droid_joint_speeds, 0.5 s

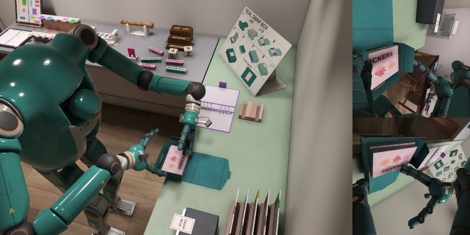R joints 50 58 -57 126 46 -35 -24, 423 -22 110, 40 73 -55, -44 68 59, 126, tips 0 -83 142, 12 81 143, -12 81 143. L joints 45 22 -13 84 82 -81 122, 507 17 106, 2 -86 -51, 1 -51 86, 126, tips 0 80 143, 12 -78 144, -12 -77 147. Torso joints 475. Base. Camera 719 -611 989, -24 64 -73, 95 30 -5

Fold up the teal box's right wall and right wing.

[0.04, -0.33, -0.03, -0.13, -0.20, -0.18, 0.09, 0.00, 0.000, 0.003, 0.000, 0.000, 0.000, 0.000, 0.000, 0.000, 0.000, 0.00, 0.00, 0.00, 0.00, 0.00, 0.00, 0.00, 0.00, 0.000, 0.000, 0.000, 0.000, 0.000, 0.000, 0.000, 0.012, 0.004, 0.001, 0.000, 0.000, 0.000]
